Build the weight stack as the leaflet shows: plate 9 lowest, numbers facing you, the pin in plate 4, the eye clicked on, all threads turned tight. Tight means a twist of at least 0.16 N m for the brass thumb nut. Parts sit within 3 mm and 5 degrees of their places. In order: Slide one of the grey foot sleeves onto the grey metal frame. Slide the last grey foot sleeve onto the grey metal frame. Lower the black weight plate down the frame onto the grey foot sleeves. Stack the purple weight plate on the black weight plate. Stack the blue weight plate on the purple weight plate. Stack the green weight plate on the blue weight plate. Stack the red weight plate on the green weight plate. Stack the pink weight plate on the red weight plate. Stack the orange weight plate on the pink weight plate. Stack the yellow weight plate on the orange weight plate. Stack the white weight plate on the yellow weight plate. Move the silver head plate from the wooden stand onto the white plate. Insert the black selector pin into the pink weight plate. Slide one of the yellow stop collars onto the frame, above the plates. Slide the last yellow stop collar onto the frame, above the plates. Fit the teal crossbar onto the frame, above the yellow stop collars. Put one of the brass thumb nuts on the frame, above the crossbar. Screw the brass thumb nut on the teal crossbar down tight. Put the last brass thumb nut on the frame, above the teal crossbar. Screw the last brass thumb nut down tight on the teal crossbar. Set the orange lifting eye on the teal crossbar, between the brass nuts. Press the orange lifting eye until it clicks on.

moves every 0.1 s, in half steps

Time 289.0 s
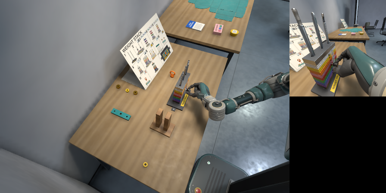C555 R557691388444567548543475587007t515531624i516560625m507545563r490543557l479540553e650660368

R491498502
R491498502
R493500503
hold
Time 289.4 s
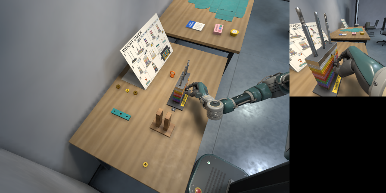C555 R555691389444567548543475587007t515531624i516560625m507545563r490543557l479540553e649660368

hold
R501498496
hold
Rt501506498i501494498l500499500
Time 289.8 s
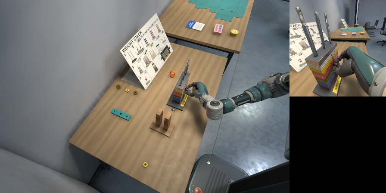C555 R555691389444567548543475587007t515531624i516560625m507545563r490543557l479540553e649660368

Rt501500500i500499500l500500501
Rt500499500i500501500l500501500
Rt500499500i500502500l500501500
Rt500498500i500502500
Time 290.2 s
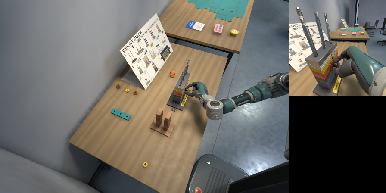C555 R555691389444567548543475587011t516529624i516563625m507545563r490543556l478540553e649660368

Rt500497500i500503500
Rt500495500i500506500m500498503r500498503l501500502
Rm500499504r500499503l500500503
Ri499504500m500500506r500498506l500500503
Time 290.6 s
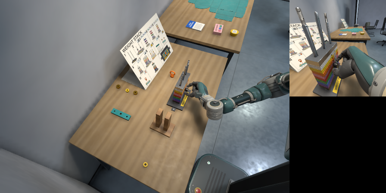C555 R555691389444567548543475587017t515524624i516568625m507544566r490542559l478540555e649660368

Rm500500506r500499505l500500503
Rm499500506r500500503
Rm499500502r500500502l501500502
Rm500500502r500500502
Rm500500502
